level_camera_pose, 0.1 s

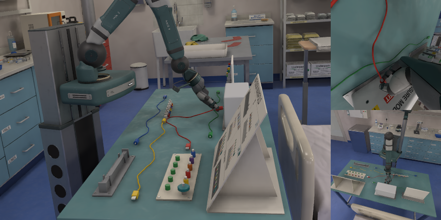R 174 490 1595, 62 58 -53, 19 54 82, 2, tips 12 35 123, 17 59 125, 6 45 62. Base. Camera 554, -2 29 96, 100 8 0
R543623649562558447519554582002t500500500i500500500m500500500 B500500500

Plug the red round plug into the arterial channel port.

R545623648562558447519554582000t507525489i504474488
